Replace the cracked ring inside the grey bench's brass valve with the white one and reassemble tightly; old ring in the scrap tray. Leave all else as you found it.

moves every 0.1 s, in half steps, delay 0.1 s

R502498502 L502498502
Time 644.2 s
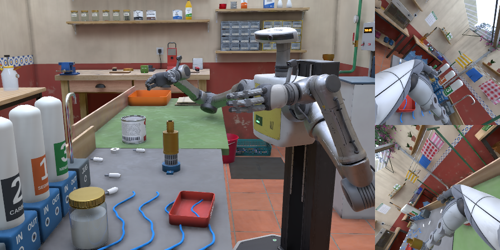C514 R466547665510511401401511492104t509490633i525612635m507613635r489613631e529592771 L530539502404511525525501597104t509510633i525388635m506387635r489387631e624609495

R502494500 L502494502
R502480500e498482500 L502480502e498482500
R502462502e500464500 L502462500e500464500
R504450502e498452500 L504450500e500452498
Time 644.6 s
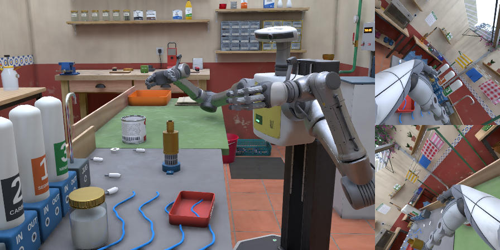C514 R466544665510511401401512492104t509490633i525612635m507613635r489613631e529590771 L530536502404511525525501597104t509510633i525388635m506387635r489387631e624607494

R504448502e496452500 L504448502e497450494
R502454500e496456498 L502454502e498454496
R500458500e498460498 L500458500e498460500
R502462500e500464498 L502462500e500466504
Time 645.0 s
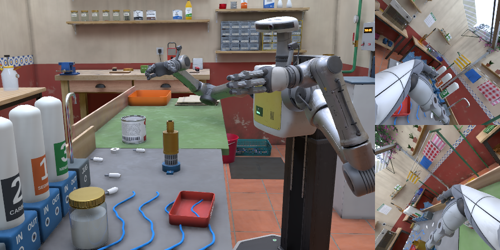C514 R466534665510511401401512492104t509490633i525612635m507613635r489613631e529580771 L530526502404511525525501597104t509510633i525388635m506387635r489387631e624596493

R502472502e504472498 L502474502e503476508
L502490502
hold
R502500500 L502498500
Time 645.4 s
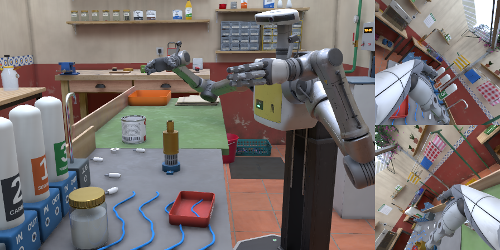C514 R466529665510511401401512492104t509490633i525612635m507613635r489613631e529574771 L530522502404511525525501597104t509510633i525388635m506387635r489387631e624591495

hold
hold
B501502500
B503511500
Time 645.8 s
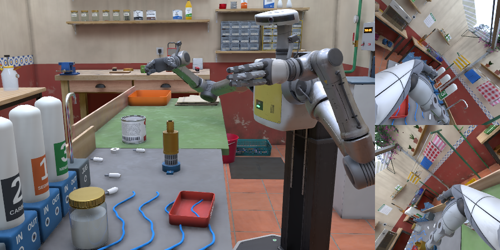C514 R466529665510511401401512492104t509490633i525612635m507613635r489613631e529575771 L530521502404511525525501597104t509510633i525388635m506387635r489387631e624591495

B507525500
B511540501
B513550501
B515555501
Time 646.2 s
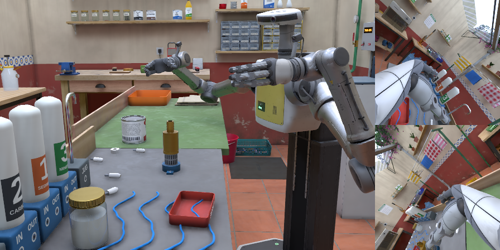C514 R467530653510510401401512491104t509490633i525612635m507613635r489613631e529574761 L531521490404511525525501597104t509510633i525388635m506387635r489387631e625591485

B515555501
B514551501
B511542501
B508530501
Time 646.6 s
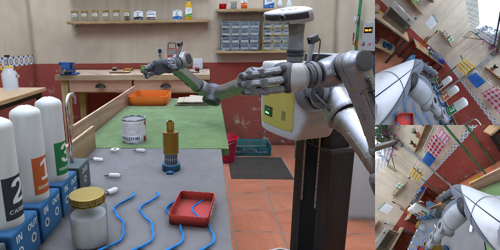C514 R469529627510511401401512491104t509490633i525612635m507613635r489613631e531575737 L533522464404511525525500597104t509510633i525388635m506387635r489387631e627591461

B504515501
hold
hold
hold
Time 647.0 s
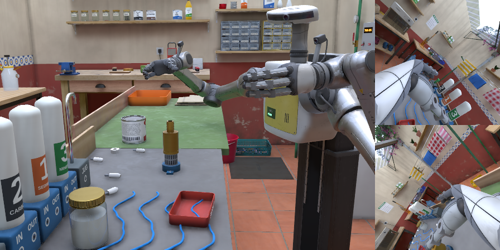C514 R469529622510511401401512491104t509490633i525612635m507613635r489613631e532575728 L534521459404511525525501597104t509510633i525388635m506387635r489387631e628591452

hold
hold
hold
hold
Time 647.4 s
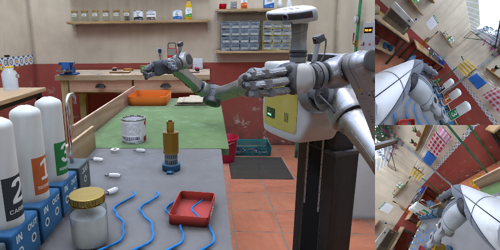C514 R469529622510511401401512491104t509490633i525612635m507613635r489613631e531575729 L534522459404511524525501597104t509510633i525388635m506387635r489387631e628591453

hold
hold
Rr500496501
Rr499475498
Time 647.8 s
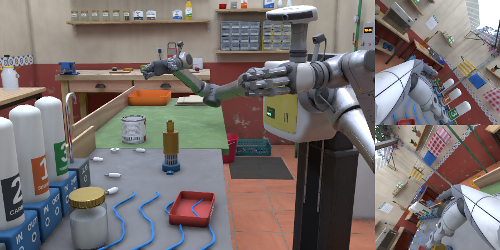C514 R469529622510511401401512491104t509490633i525612635m507613635r489613631e531575729 L534521459404511524525501597104t509510633i525388635m506387635r489387631e628591453

Ri501500500r499439478
Rr500438450
Rr502463445
Rr502490464
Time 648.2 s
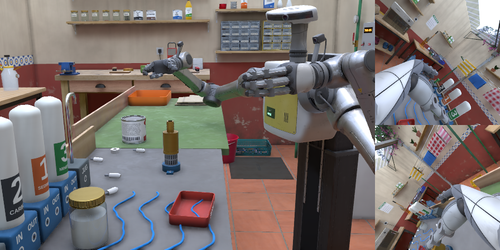C514 R469529622510511401401512491104t509490633i526612635m507613635r488546595e531575729 L534521459404511524525501597104t509510633i525388635m506387635r489387631e628591453

hold
Rr500500496
hold
Li498500500m499510500r500504501
Li495500500m499537491r499525499
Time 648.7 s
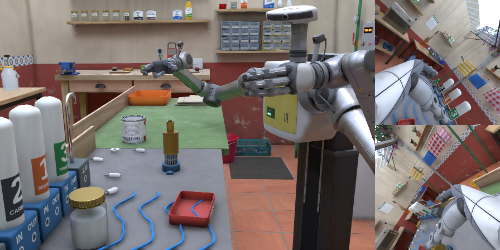C514 R469529622510511401401512491104t509490633i526612635m507613635r489543572e531575729 L534521459404511524525501597104t509510633i525388635m506387635r489387631e628591453

Li493500500m499558467r499561478
Li494500500m501550450r500563450
Lm501526461r502537445
Lm501507482r502509464
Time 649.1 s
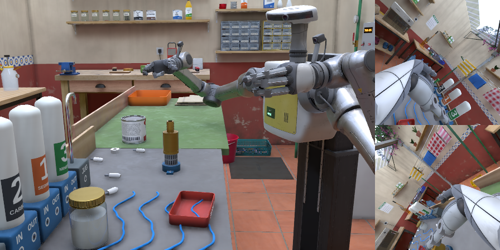C514 R469529622510511401401512491104t509490633i526612635m507613635r489543571e531575729 L534521459404511524525501597077t509510633i518388635m505446603r488447609e628591453

Lm501502493r501499488
Lm500500495r500500496
Rt500502501i500499500 Lm500500496
R499494492500498498500t501506501i500496501m500496500
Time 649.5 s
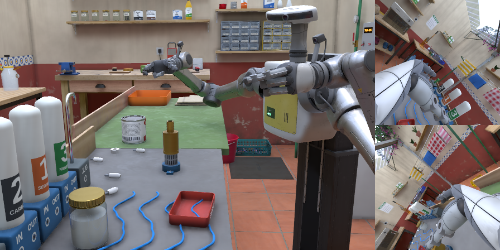C514 R469529622510511401401512491104t509490633i526612635m507613635r489543571e531575729 L534521459404511524525501597074t509510633i517388634m507453582r489456573e628591453

R496490480500496498500i500494501m500493500
R490480461499494494500t501508500i500494500m500490500
R484472441497490490500t501507500m500495500
R480464424501490490500t501504499i500497499m500496500
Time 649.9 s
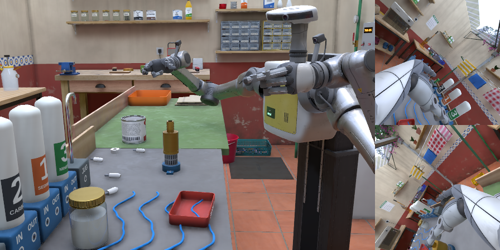C514 R468528617513510401402514488093t510497635i526605636m506606635r489543571e526571727 L534521459404511524525501597074t509510633i517388634m507453581r489456572e628591452

R480462410509490489500t500499499i500497500
R483464401519492488500t500499500i500499500
R487470397529496489500i500499500
R497484398539500492500
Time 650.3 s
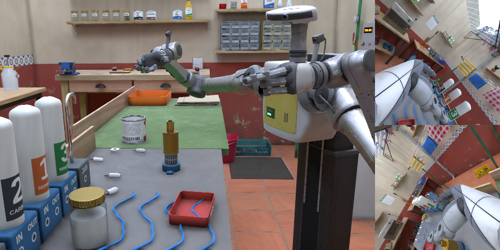C514 R463521599522514404405524481086t510500634i526602635m506602635r489543571e508558716 L533521459404511524524501597074t509510633i517388634m507453581r489456572e628591452

R507502399550504495500e415404399 Le500500500
R516520406556508498500e424410392
R525538415557510502500e438420392
R532550428557508508500
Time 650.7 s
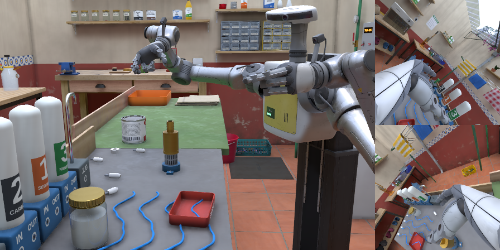C514 R464523577523544413406533492085t510500634i526601635m506602635r489543571e490538696 L533521459404511524524501597074t509510633i517388634m507453581r489456572e628591453

R537558438558508512500
R538562446556506512500
R539564452554504512500
R537564456556502514500
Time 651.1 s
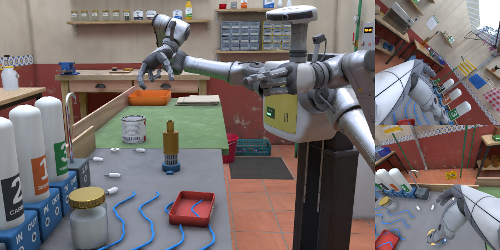C514 R470537564514577438404526510085t510500634i526601635m506602635r489543571e481524673 L534522459404511524524501597074t509510633i517388634m507453581r489456572e628591452

R536562460556500514500
R536560464556498512500e503444383
R535558468553498510500e518430385
R529548475545498509500e523438401
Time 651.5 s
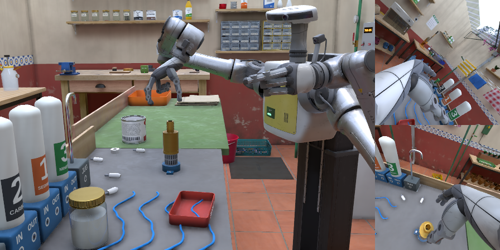C514 R477552556506596473402511518085t510500634i526601635m506602635r489543571e479513648 L534522459404511524524501597074t509510633i517388634m507453581r489456572e629591452

R522534481533498508500e524454423
R513520493519500504500e519466452
R506508499508500501500e512478477
Re507488491
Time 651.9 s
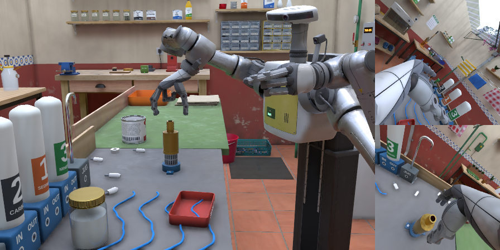C514 R482560552500600499402500519085t510500634i526601635m506602635r489543571e484502632 L534522459404511524525500597074t509510633i517388634m507453581r489456572e628591452

hold
hold
hold
hold
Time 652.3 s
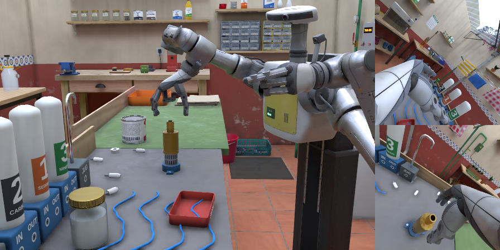C514 R482560553500600500402500519085t510500634i526601635m506602635r489543571e485500631 L534522459404511524525501597074t509510633i517388634m507453581r489456572e628591452

hold
hold
R503498506
hold
hold
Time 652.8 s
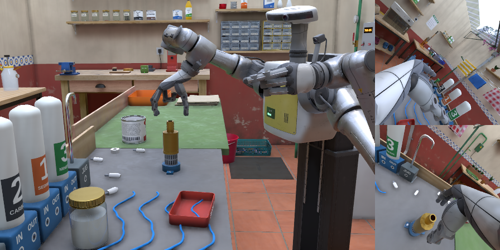C514 R482560553500600500402500519085t510500634i526601635m506602635r489543571e485500631 L534522459404511524525501597074t509510633i517388634m507453581r489456572e628591452

hold
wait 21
R502500504500516502500i500498500m500499500e508488483
R502504504500536502500t501503500i500494500m500495500e518472464
R502506502500564500500e538450440
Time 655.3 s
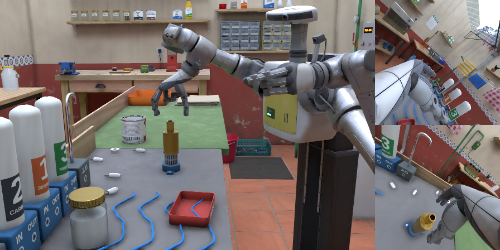C514 R482561553500600500404500527084t510500634i526600635m506601635r489543571e486499630 L534521459404511524525501597074t509510633i517388634m507453581r489456572e628591452

R500506502500590500500i500495500m500495500e554438422
R500504502500604500500t501503500m500496500e559446417
R500502504500606500500t501503500
R498502504500604500500t501503500e506526445
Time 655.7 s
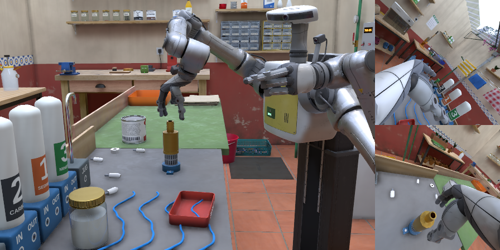C514 R482562553500600500441500581074t511504634i526594635m506595635r489543571e496488616 L534522459404511524524501597074t509510633i517388634m507453581r489456572e628591452

R497506506500604500500t499500500i500499500
R499510506500604500500t500506500i500496500m500496499r500500499
R503512506500604500500t500501500i500499500m501500500r501500500
R501512506500604500500t500502500i500499500m500499500e474548505
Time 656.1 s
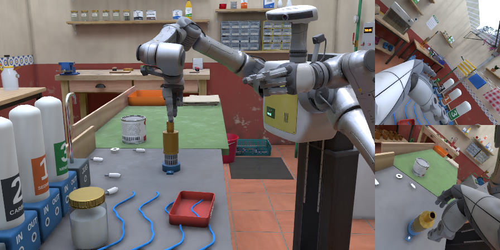C514 R482564553499600500515500599068t512508634i526592635m506592635r489543571e495495608 L533522459404511524525501597074t509510633i517388634m507453581r489456572e628591452

R501514506498604500500i500502500m500502500e472540521
R501514506498604498500m500501500e470536537
R499514508498606498500r499500500e468528554
R499514508498604498500
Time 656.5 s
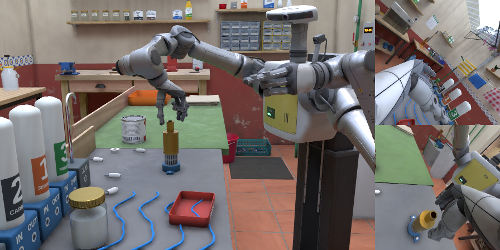C514 R482567553499600501580500560069t512508634i526593635m507594635r490543571e489503612 L534522459404511524525501597074t509510633i517388634m507453581r489456572e628591452

R501514508498604500500
R501512506498606500500
R503510506496606500500e489490598
R503508506496604500500e499480601
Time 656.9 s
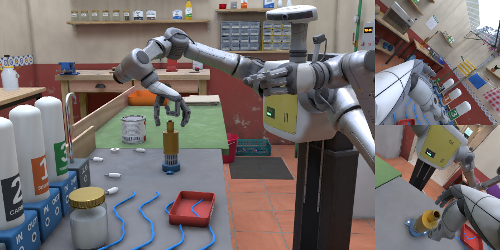C514 R481570554499600502599501485069t512508634i526594635m507594635r489543571e484504629 L534522459404511524525501597074t509510633i517388634m507453581r489456572e629591453

R503506506496604500500e507474598
R503504506496606500500
R503504506496606500500
R503504506496604502500
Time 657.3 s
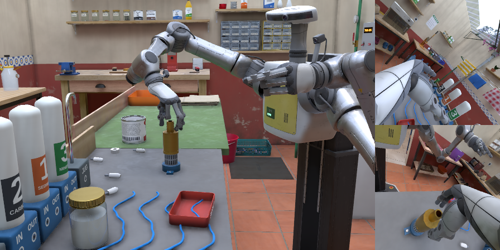C514 R481572554500600502560501420069t512508634i525594635m507594635r489543571e485497649 L534521459404511524525501597074t509510633i517388634m507453581r489456572e628591452

R503504506496600502500
R504504504496580502500
R504504504496556502500
R502502504498528502500
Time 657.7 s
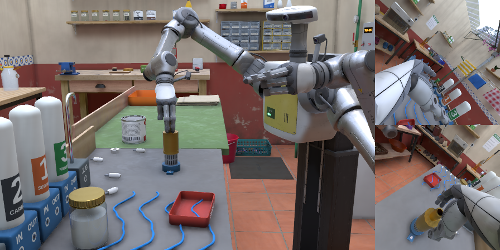C514 R481573555501600500497500400069t512508634i525594635m507594635r489543571e494483654 L534521459404511524525501597074t509510633i517388634m507453581r489456572e628591452

hold
R502498504500500502500
hold
hold
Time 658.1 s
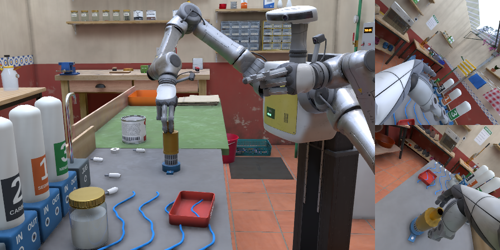C514 R481573555500600500489500401069t512508634i526594635m507594635r489543571e497478653 L533522459404511524525501597074t509510633i517388634m507453581r489456572e628591452

hold
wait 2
R502500502
hold
hold
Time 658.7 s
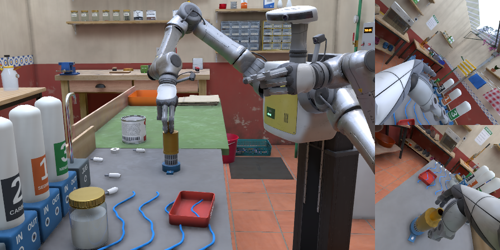C514 R481573555500600500490500401069t512508634i526594635m507594635r489543571e497478652 L534522459404511524525501597074t509510633i517388634m507453581r489456572e628591452

hold
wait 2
R502508504
R502518502i500498500m500498500
R502526502t501504500i500494500m500495500
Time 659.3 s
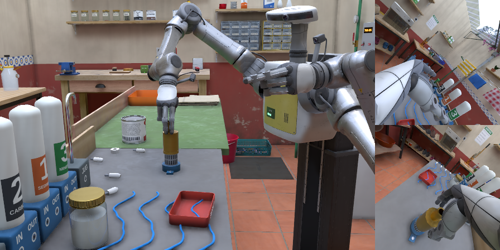C514 R481575555500600500490500401069t512508634i526594635m507594635r489543571e497478652 L534522459404511524525501597074t509510633i517388634m507453581r489456572e628591452

R500528502
R500526502i500495500m500495500
R502520504t501504500i500495500m500495500
R502510504i500495500m500495500
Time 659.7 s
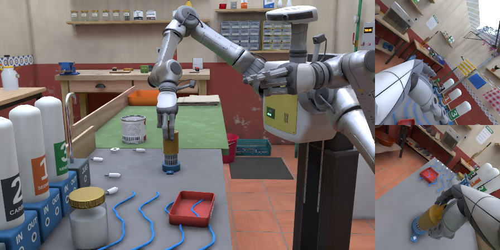C514 R481581554500600500490500401059t512512634i525587635m507588635r489543571e495481650 L534522459404511524525501597074t509510633i517388634m507453581r489456572e628591452

Rt501504500i500495500m500495500
Rt501504500i500495500m500495500
Rt501504500i500501500m500501500
Rt500506499i500497499m500497499
Rt502523496i499489498m500489497r500500497
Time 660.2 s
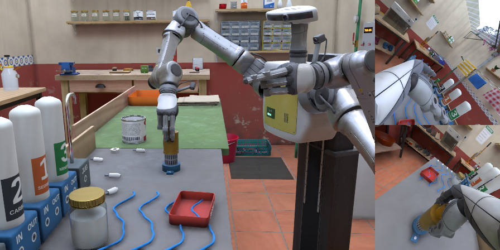C514 R481581554500600500490500401051t513516634i526583635m507584635r489543571e494482650 L534522459404511524525501597074t509510633i517388634m507453581r489456572e628591452

Rt503538489i498480496m499480494
R502498502t504542487i498477495m499478493r500500497
R502498502500498500500t504543486i498476495m499477493r500500497
R502498502500486500500t504543486r500500497
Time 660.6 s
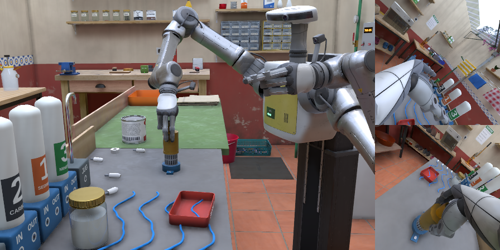C514 R481582554500600500490500401047t513519634i526582635m507583635r489543568e494482650 L534522459404511524525501597074t509510633i517388634m507453581r489456572e628591452

R502498504500468500500t504543485r500500497
R502498504500436500500t504544485i497477494r500501497
R502498504500406500500t504543485r500501497
R502498504500390498500t504543485r500501497e451596475
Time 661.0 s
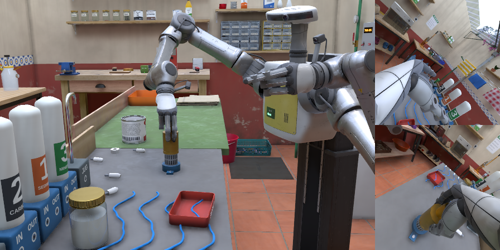C514 R481581554499600501515501401047t513519634i526581635m506582635r489544564e489491654 L534522459404511524525501597074t509510633i517388634m507453581r489456572e628591452

R502498502500386498500t504543485
R502498502500386500500t504543485r500501498
R502498502500388500500t504543485
R502498502502390500500t504543485r500502499
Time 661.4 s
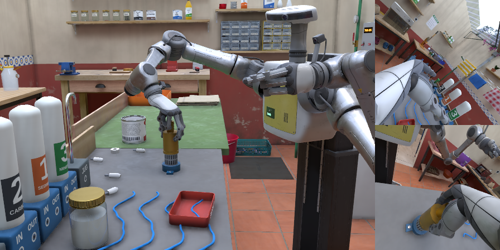C514 R481581554499600499582500443047t513519634i525581635m506582635r489545561e481507645 L534522459404511524525501597074t509510633i517388634m507453581r489456572e629591453

R504498502502388500500t504543485e510520384
R504498502502388502500t504543485
R504498502502388502500t504543485
R504498502502388502500t503544485
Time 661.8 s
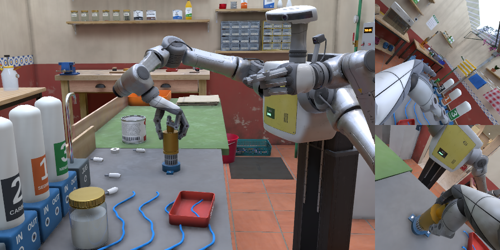C514 R481581555500600499598500522047t513518634i526581635m506581635r489547560e482512624 L533522459404511524525501597074t509510633i517388634m507453581r489456572e628591452

R504498502502388502500t503544485e532484424
R504498502502390504500t503544485e539460435
R506498501502388504500t503544485e543444449
R504498502500388502500t503544485
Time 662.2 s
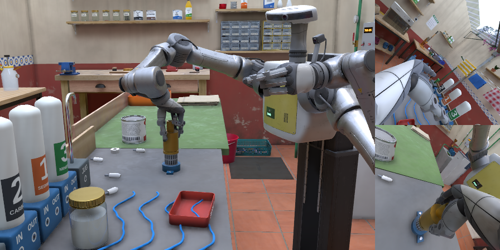C514 R481581554501600499551500586047t513518634i526581635m506581635r489547560e488508609 L533522459404511524525501597074t509510633i517388634m507453581r489456572e628591452

R504498502500388502500t503544485
R504498504500388502500t503544485e525450503
R504498504500388502500t503544485
R504498504500388502500t503544485
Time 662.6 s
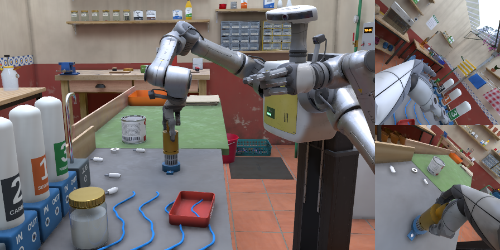C514 R481581554501600500471501596047t513518634i526581635m506581635r489547560e494497607 L534522459404511524525501597074t509510633i517388634m507453581r489456572e628591452

R504498504500388502500t503544485
R504498504498386502500t503544485e487476568
R504498504498388500500t503543485
R504498504500388500500t503543485
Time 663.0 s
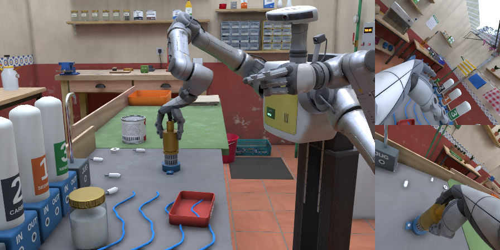C514 R481581554500600500410500543047t513518634i526581635m506582635r489547560e494490618 L534522459404511524525501597074t509510633i517388634m507453581r489456572e628591452

R504498504500388500500t503544485
R504498504498388500500t503543485e480512609
R505498506498388498500t503543485
R505498506498394498500t502544485
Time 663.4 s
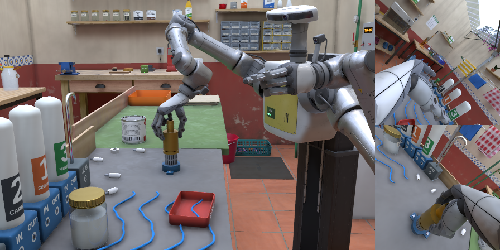C514 R481581554500600501407500464047t513518634i526581635m506582635r489547560e489490639 L534522459404511525525501597074t509510633i517388634m507453581r489456572e628591452

R505500506498404498500t502543485
R505498506498416498500t501525495i499487498m500487497
R502498504498432498500t500502500i500499500m500499500e483552546
R502498504496454498500t500499500i500501500m500500499
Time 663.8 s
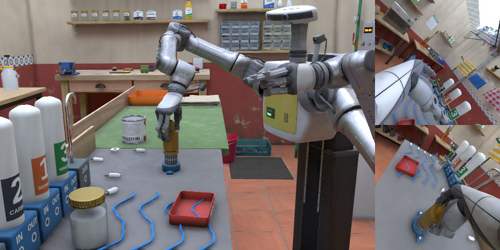C514 R481581554499600502453501412047t513519634i526582635m506582635r489547560e485499657 L534522459404511524525501597074t509510633i517388634m507453581r489456572e628591452

R502498504496478498500m500500499
Rt500500499m500501500
Rt500499500i499500500
Rt499496500i500503500m500503500
